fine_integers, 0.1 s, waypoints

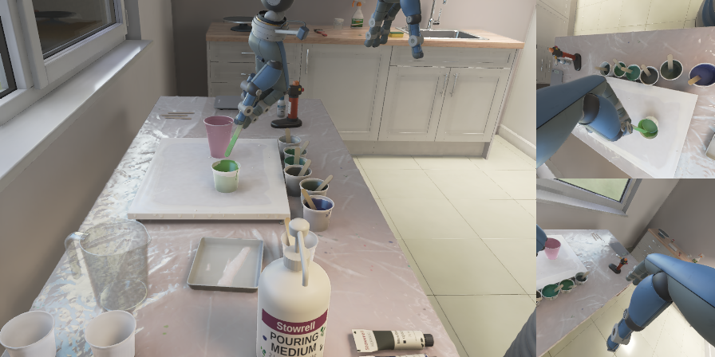R 737 130 390, 0 0 -100, 100 0 0, 154, tips 26 -17 196, 37 167 199, 7 168 200, -22 168 194. L 773 575 221, 0 62 -78, -43 71 56, 0, tips 27 -60 198, 31 -82 200, 11 -72 101, -19 -69 90. Camera -201 1051 595, 78 -44 -45, -48 -88 3
73671,13008,39047,-22207,-22218,51,15360,2630,-1731,19637,3711,16702,19851,696,16783,19960,-2207,16840,19372,77332,57543,22053,-6271,27685,9629,0,2679,-5987,19831,3126,-8151,19973,1082,-7241,10122,-1929,-6868,9036

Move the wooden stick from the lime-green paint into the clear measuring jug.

73688,13035,39068,-22199,-22228,22,15360,2630,-1732,19637,3711,16702,19851,695,16783,19960,-2208,16840,19372,77365,57521,22056,-6197,27764,9739,35,2943,-7261,19448,3227,-7412,19733,1086,-7205,10119,-1882,-6836,9031
